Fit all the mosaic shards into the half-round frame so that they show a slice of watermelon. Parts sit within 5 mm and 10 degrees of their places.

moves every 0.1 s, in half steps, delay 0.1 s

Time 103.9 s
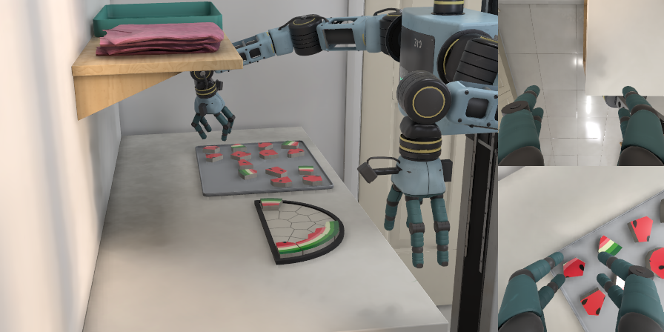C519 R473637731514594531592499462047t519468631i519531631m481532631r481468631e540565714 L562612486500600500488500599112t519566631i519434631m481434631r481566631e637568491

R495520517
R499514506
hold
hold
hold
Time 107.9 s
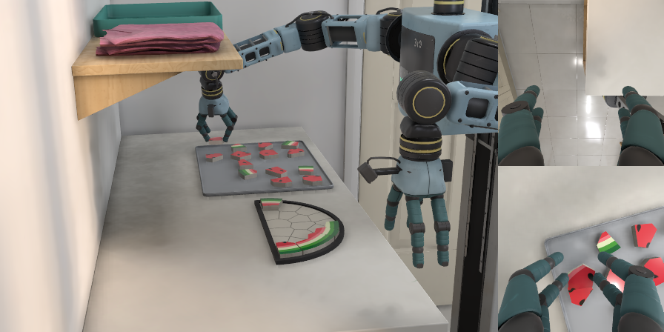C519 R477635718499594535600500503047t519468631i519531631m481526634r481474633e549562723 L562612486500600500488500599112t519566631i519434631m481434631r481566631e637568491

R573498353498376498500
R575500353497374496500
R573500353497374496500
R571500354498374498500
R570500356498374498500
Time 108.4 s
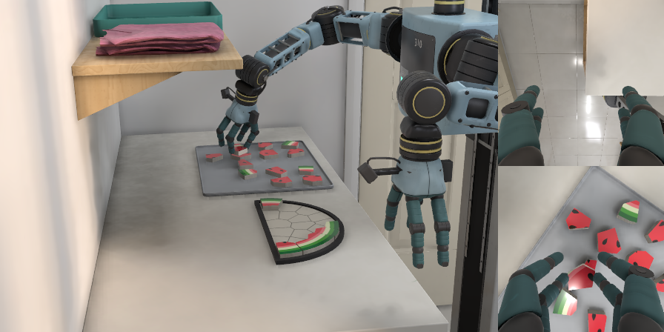C519 R490634691475594524567499574047t519468631i519531631m481526634r481474633e557561728 L562612485500600500488500599112t519566631i519434631m481434631r481566631e637568491

R570500356498374498500e496498499
R570500356498374498500e484496489
R568500356498374498500e470492481
R568500356498374498500e458494472
R566500357498374498500e446496462
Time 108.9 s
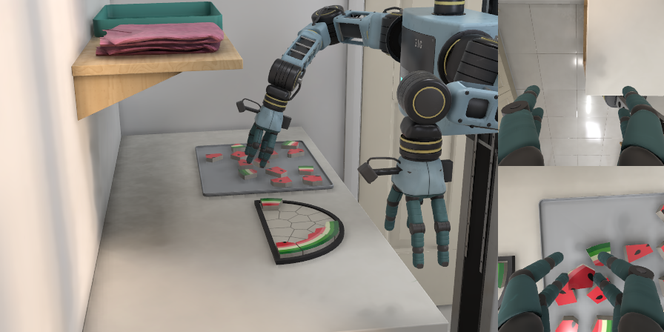C519 R505634657467594493475499597047t519468631i519531631m481526634r481474633e554560726 L562612485500600500488500599112t519566631i519434631m481434631r481566631e637568491

R564500355498374498500
R564500355498374498500
R563500353498374498500
R563500353498372498500
R561500352498372498500
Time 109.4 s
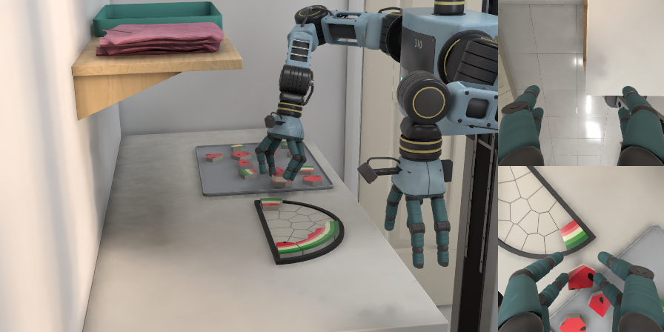C519 R518634626486595471409499540047t519468631i519531631m481526634r481474633e538559712 L562612485500600500488500599112t519566631i519434631m481434631r481566631e637568491

R561500352498374498500e421502367
R562498349498374498500e430506351
R561498352496378499500
R556504369496392499500
R547512393496412499500
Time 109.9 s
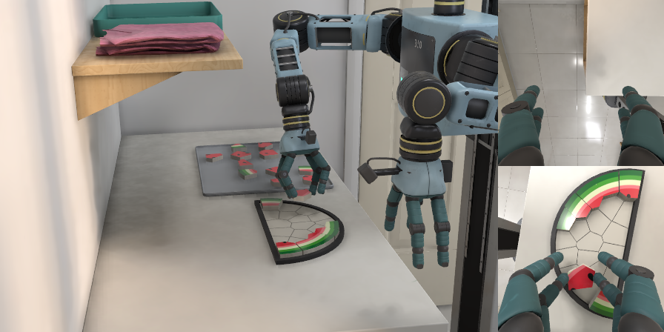C519 R530634599512595471408500461047t519468631i519531631m481526634r481474633e526560688 L562612485500600500488500599112t519566631i519434631m481434631r481566631e637569491

R535522426496438501500
R524528455498460500500
R512528477498480500500
R506522491
hold
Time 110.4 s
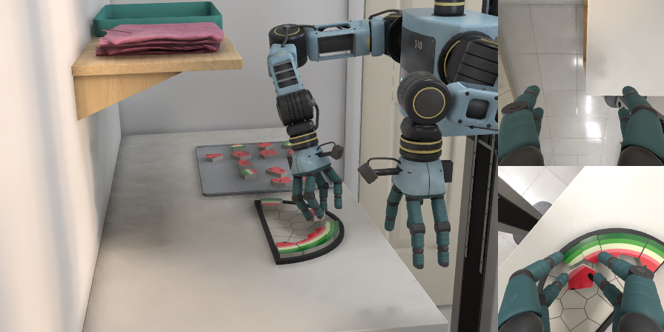C519 R537639583525594478434500425047t519468631i519531631m481526634r481474633e524567669 L562612485500600500488500599112t519566631i519434631m481434631r481566631e637569491

R502506502
hold
hold
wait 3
R500500502
R498504500
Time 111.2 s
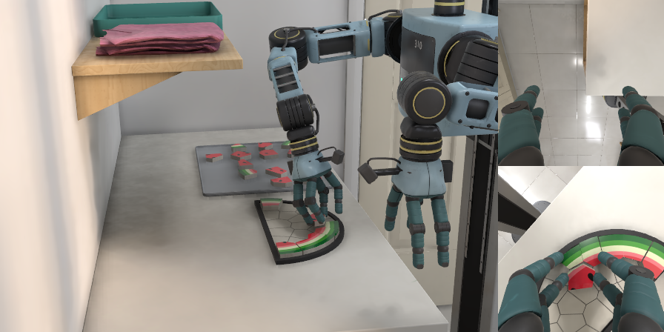C519 R537641583525594478434500425047t519468631i519531631m481526634r481474633e524567669 L562612485500600500488500599112t519566631i519434631m481434631r481566631e637569491

R498510500
R500516502
R502518502
R504516501
R506512501
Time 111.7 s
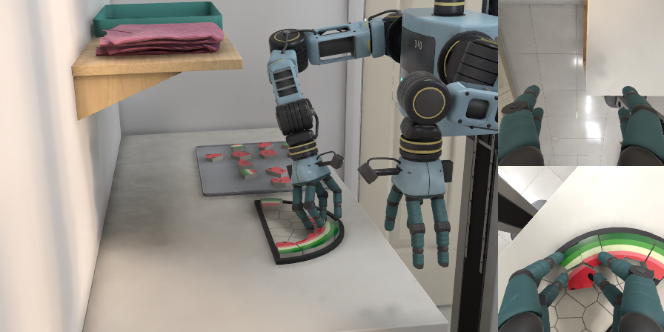C519 R536644583525594478434500425047t519468631i519531631m481526634r481474633e524569668 L562612485500600500488500599112t519566631i519434631m481434631r481566631e637569491

R506506501500502500500
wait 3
Rm500490498r500510498
Rm500497499r500503499
Rt500499500i500501500m500501500r500499500
Rt500496500i500504500m500503500r500497500
Rt500498500i500502500m500503500r500496500
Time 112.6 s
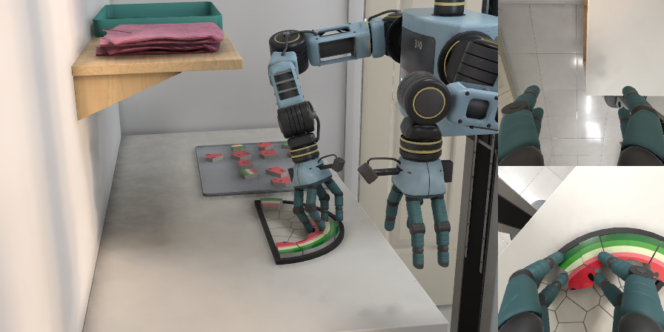C519 R537645583525594478434500425051t519466631i519533631m481528634r481472633e524569668 L562612485500600500488500599112t519566631i519434631m481434631r481566631e637569491

Rt500501500i500499500
Ri500498500m500505499r500495499
Rm500506498r500495498
R502490502t500499500i500501500r500495498
R502474500i500502500r500498498
R501458506500510500500m500501499
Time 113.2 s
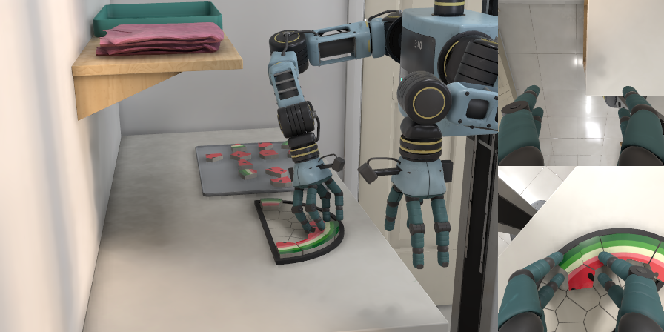C519 R537644582525594478434500425049t519467631i519532631m481534632r481466632e524569668 L562612485500600500488500599112t519566631i519434631m481434631r481566631e637569491

R497452517500528500500m500500499
R494456534500558500500
R491468551500590500500m500499500
R492482563500614500500
R495492568500626498500
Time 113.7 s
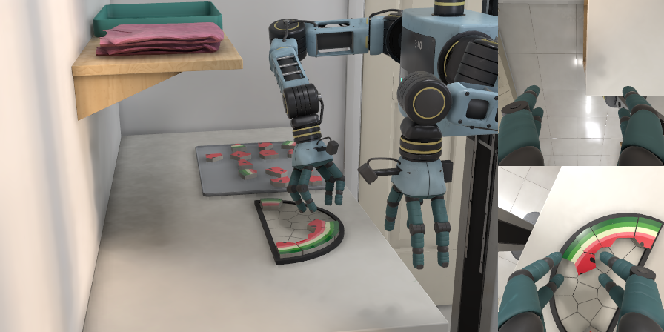C519 R536636588515594471411499453051t519466631i519534631m481534631r481466631e524563676 L562612485500600500488500599112t519566631i519434631m481434631r481566631e637569491

R497496568500630498500
R498498565500632498500
R498500564500634500500
R498500564500634500500
R500498563500634502500e501522504
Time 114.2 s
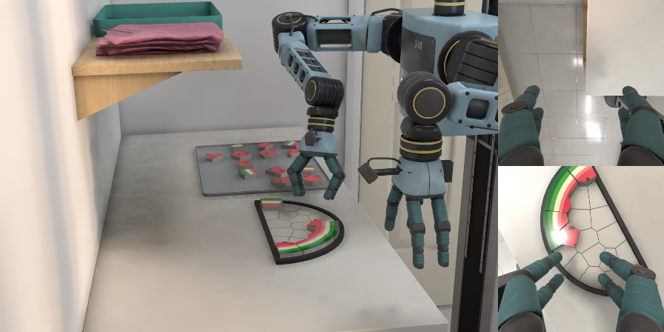C519 R534635602485594470410500544051t519466631i519534631m481534631r481466631e526561689 L562612485500600500488500599112t519566631i519434631m481434631r481566631e637569491

R500498563500632502500e498522492
R502500561500632502500
R502500561500634502500
R504500560500634500500
R504500562502634500500
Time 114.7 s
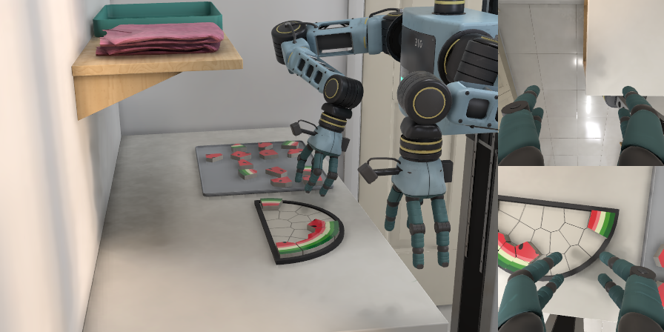C519 R533635616466594497494501600051t519466631i519534631m481534631r481466631e527568688 L562612485500600500488500599112t519566631i519434631m481434631r481566631e637568491

R506500562502632500500
R506500562504632499500e502522491
R508500562504632499500e497492496
R508500562504634499500e498480509
R510500561502634500500e502476522
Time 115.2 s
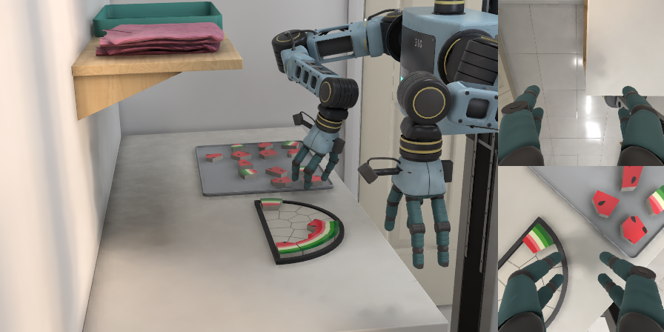C519 R534635629479594526578501563051t519466631i519534631m481534631r481466631e527571688 L562612485500600500488500599112t519566631i519434631m481434631r481566631e637568491

R510500563502634500500e509480537
R511500565502632500500e518490551
R513498567502632498500e529500568
R515498566502632498500e538502580
R517500568502632498500
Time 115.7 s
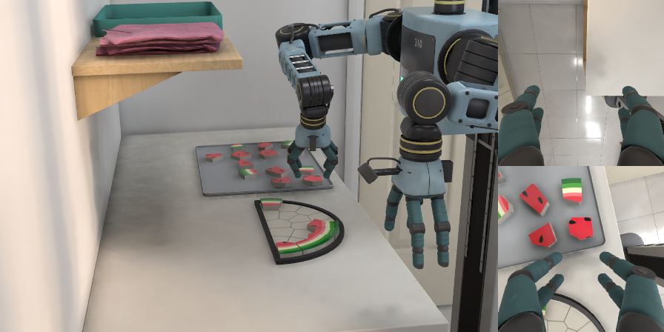C519 R537635641506594533598500481051t519466631i519534631m481534631r481466631e530569697 L562612485500600500488500599112t519566631i519434631m481434631r481566631e637568491

R519500568502632500500
R524500569502632500500
R522502563502622500500
R521506555502602498500
R516512542502576498500
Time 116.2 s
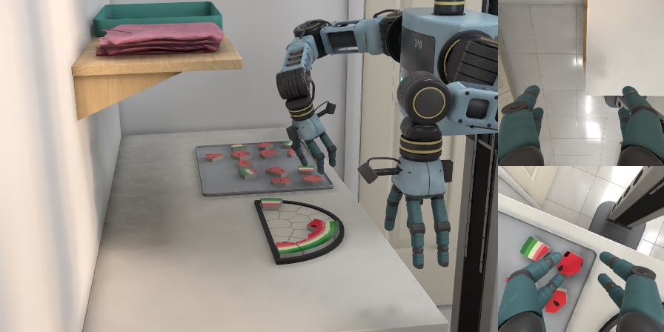C519 R542636656531594512537500407051t519466631i519534631m481534631r481466631e547569720 L562612485500600500488500599112t519566631i519434631m481434631r481566631e637568491

R512518528500550500500
R507520515500528500500
R503518507500514500500
R503514504
hold
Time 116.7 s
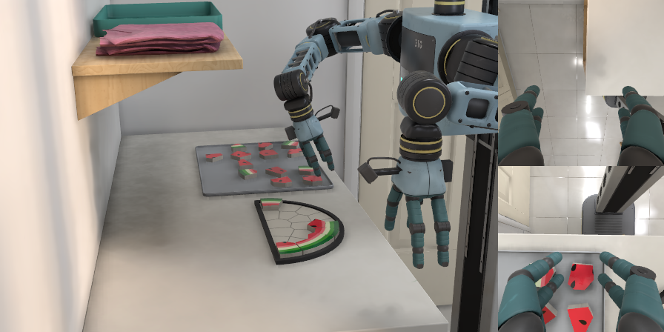C519 R543639659534594505514500401051t519466631i519534631m481534631r481466631e553569725 L562612485500600500488500599112t519566631i519434631m481434631r481566631e637568491

hold
hold
hold
R500510498
R500522498
R500528498
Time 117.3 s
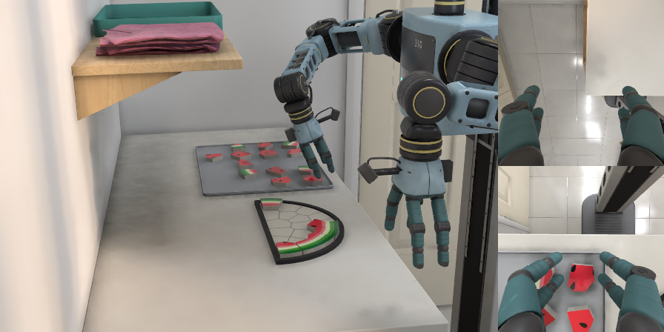C519 R543641659534594505514500401051t519466631i519534631m481534631r481466631e552570724 L562612485500600500488500599112t519566631i519434631m481434631r481566631e637568491

R500526500500500502500
R500518500
hold
R500504502
hold
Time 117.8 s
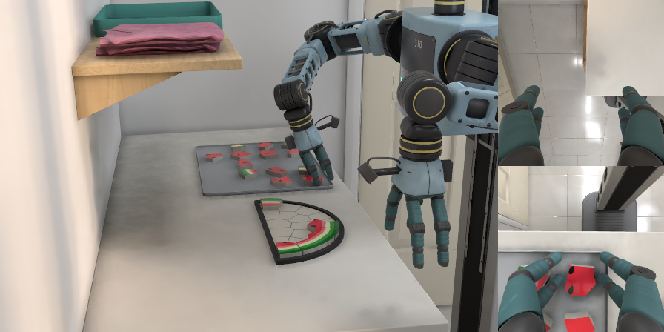C519 R543645659534594505514500401051t519466631i519534631m481534631r481466631e552571724 L562612485500600500488500599112t519566631i519434631m481434631r481566631e637568491

hold
R502500500
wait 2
Rm500487500r500513500
Rr500512501
Rm500487500r500512501
Rm500486499r500512500
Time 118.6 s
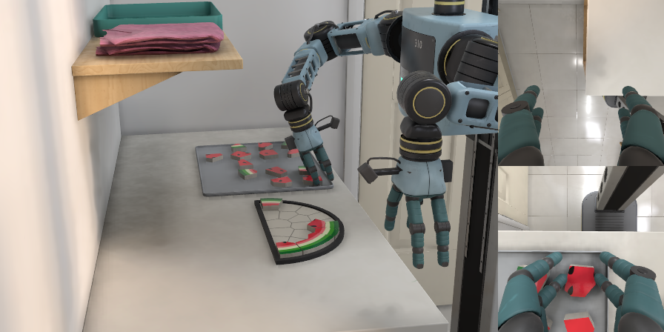C519 R543645658533594505514500401051t519466631i519534631m481528632r481471632e552571724 L562612485500600500488500599112t519566631i519434631m481434631r481566631e637568491

Rm500486498r500514499
hold
Rr500514498
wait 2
R502484502
R502464498500496500500
R496448480500480500500
R490442457500458500500
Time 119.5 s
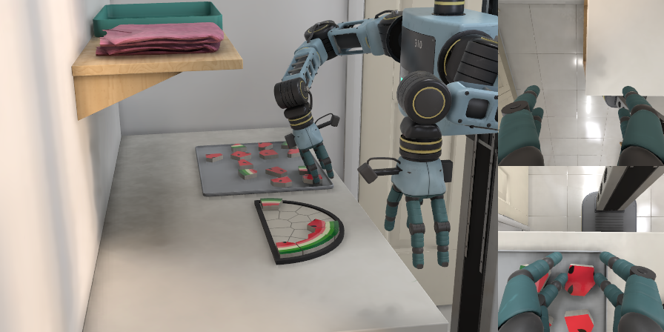C519 R543642658533594505515500401051t519466631i519534631m481527633r481472634e551570724 L562612485500600500488500599112t519566631i519434631m481434631r481566631e637568491

R480454420500424500500
R473470391500394500500
R469484372500376500500
R470492365500368500500
R472496365500366500500
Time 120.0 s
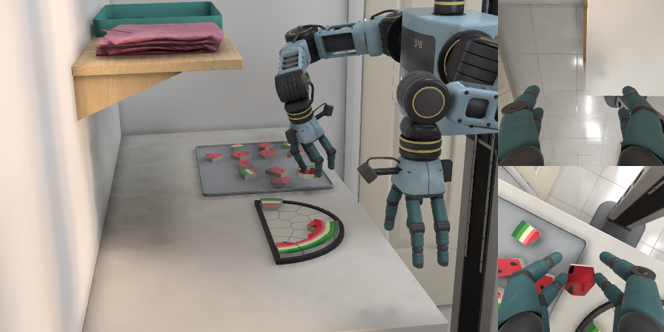C519 R538634642526594522565500424051t519466631i519534631m481527633r481472634e535571705 L562612485500600500488500599112t519566631i519434631m481434631r481566631e637568491

R472500367498366500500
R471500369498366500500e472480345
R471500371498364500500
R469500372498364500500
R469500374496364501500
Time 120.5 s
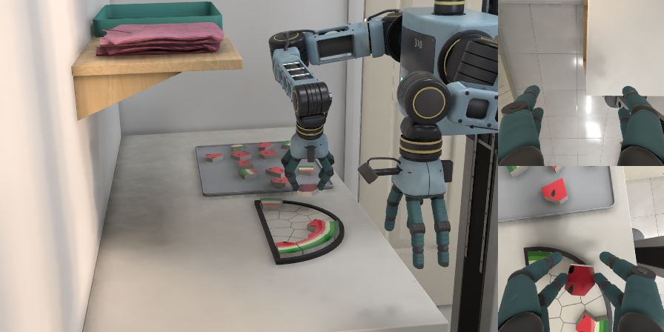C519 R530634612494594534598499520051t519466631i519534631m481527633r481472634e524568665 L562612485500600500488500599112t519566631i519434631m481434631r481566631e637568491

R467500374496364503500
R468500378496368503500
R471504394496384503500
R475512415498406502500
R483522442496434501500
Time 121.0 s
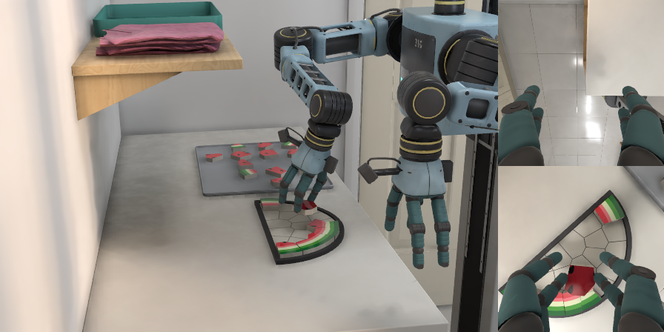C519 R523635586470594516544499590051t519466631i519534631m481527633r481472634e527565650 L562612485500600500488500599112t519566631i519434631m481434631r481566631e637568491

R487528466496458501500
R493528485498478500500
R497522494498490500500
hold
R500506502
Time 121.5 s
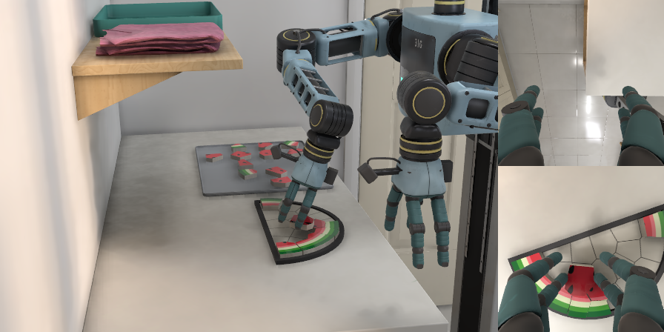C519 R521640579467594507520500598051t519466631i519534631m481527633r481472634e527566648 L562612485500600500488500599112t519566631i519434631m481434631r481566631e637568491

hold
hold
hold
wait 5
R501502504496500501500
R501504506494498499500
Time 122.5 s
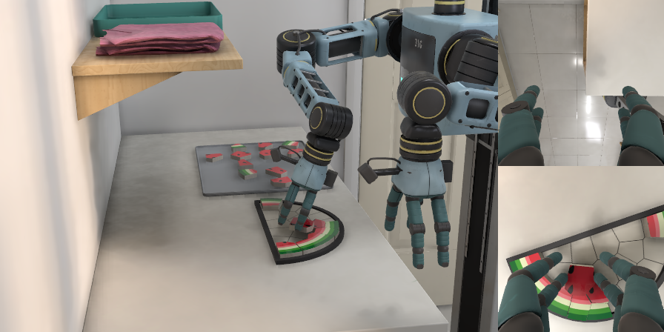C519 R521640579467594507520500598051t519466631i519534631m481527633r481472634e527567648 L562612485500600500488500599112t519566631i519434631m481434631r481566631e637568491

R501510506
R501514506
R502518502498500500500
R504518501
R506512501
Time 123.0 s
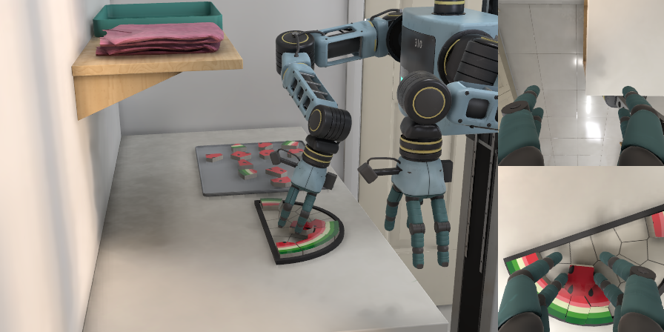C519 R521643580467594504519503598051t519466631i519534631m481527633r481472634e527568650 L562612485500600500488500599112t519566631i519434631m481434631r481566631e637568491

R506506501
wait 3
Rm500493499r500507499
Rm500499500r500499500
Rt500498500i500502500m500502500r500498500
Rt500496500i500504500m500504499r500496499
Rt500499500i500501500
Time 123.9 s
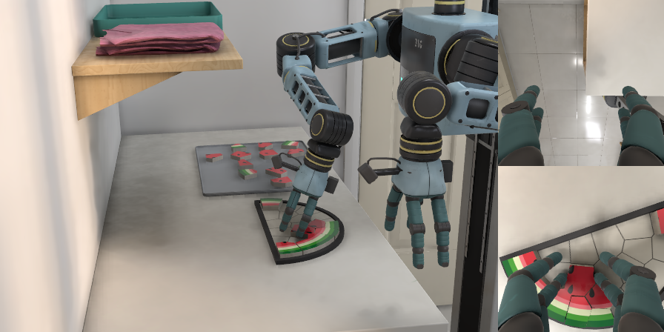C519 R522644580467594503519503598052t519466631i519534631m481528633r481470634e527569649 L562612485500600500488500599112t519566631i519434631m481434631r481566631e637568491

Rt500502500i500499500m500503499
Rm500507499r500493499
Rm500504499r500496498
R502490502t500494500i500505500m500509499r500492498
R500474502m500506499r500495499
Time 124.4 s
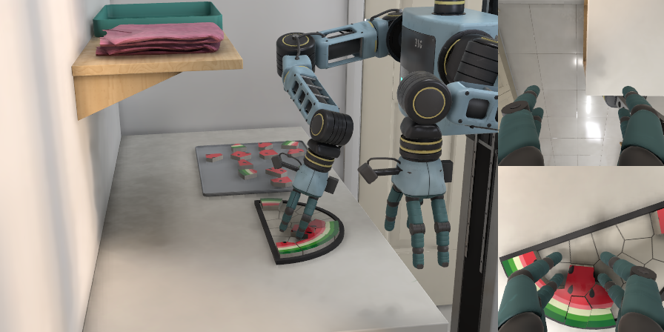C519 R522644580467594503519503598052t519466631i519535631m481535632r481464632e527568649 L562612485500600500488500599112t519566631i519434631m481434631r481566631e637568491

R503458514500510500500
R505452536500526500500r500499500
R507458568500552500500
R510470606502582500500
R512482634502604500500
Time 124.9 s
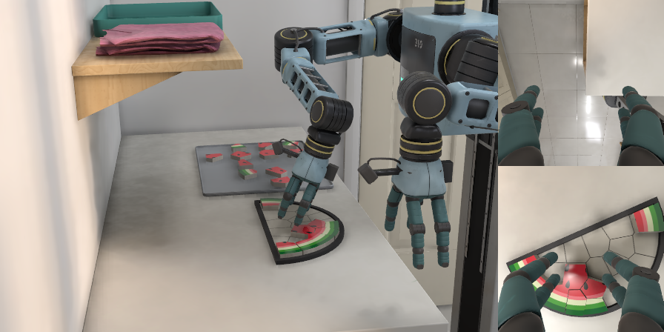C519 R522637586468594509536504593063t519460631i519540631m481540631r481460631e525565656 L562612485500600500488500599112t519566631i519434631m481434631r481566631e637568491

R513492652502616500500
R514498656502622500500
R514500658504622499500
R514500658504622497500
R513500661504622497500
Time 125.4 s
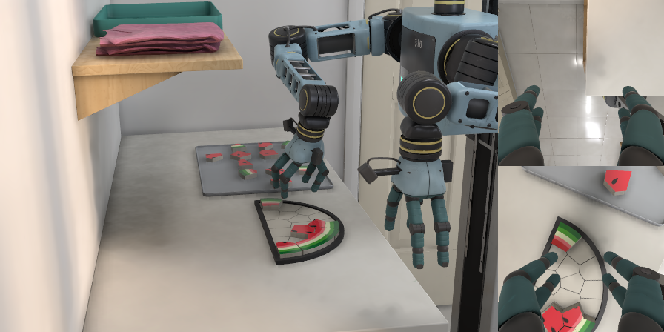C519 R525635618485594529593503536063t519460631i519540631m481541631r481460631e525568679 L562612485500600500488500599112t519566631i519434631m481434631r481566631e637568491

R513500661504622497500
R513500662504622497500
R515500664504622497500e581494655
R514500664502624498500e600486650
R514500664502624498500e619480642
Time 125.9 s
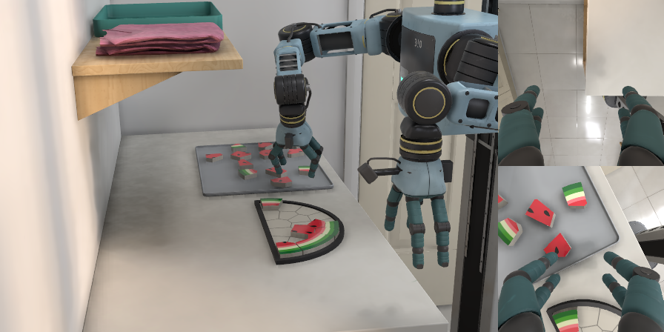C519 R528635647512594531591502459063t519460631i519540631m481541631r481460631e534568705 L562612485500600500488500599112t519566631i519434631m481434631r481566631e637568491

R515500664502622498500
R516500666502622498500
R518500666500622498500
R518500668500622498500
R518500668500620500500
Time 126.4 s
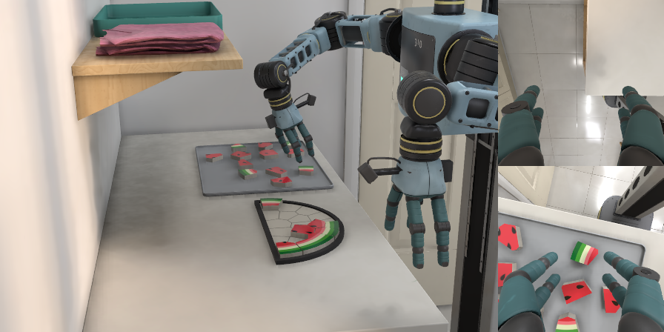C519 R531635681532594509526500404063t519460631i519540631m481541631r481460631e562564731 L562612485500600500488500599112t519566631i519434631m481434631r481566631e637568491

R518502653502610500500
R517506629502594500500
R514512595502570500500
R508516564502546500500
R505518536502526500500
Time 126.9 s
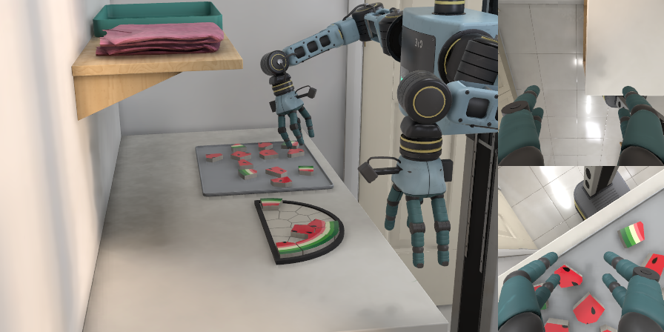C519 R534636710530594483453499412063t519460631i519540631m481541631r481460631e587560738 L562612486500600500488500599112t519566631i519434631m481434631r481566631e637568491

R503518516
R501514506
hold
hold
R502500500
